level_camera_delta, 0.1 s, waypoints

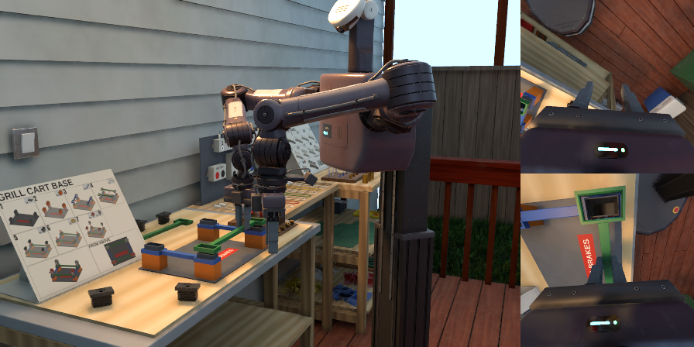R -55 456 1634, 0 100 1, 90 0 -44, 15. L 24 369 1168, 0 100 0, 8 0 -100, 52. Base. Camera 564, 0 18 98, 100 0 0

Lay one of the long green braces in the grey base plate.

R499503500500500500494 L500500500500501499500 B500500500
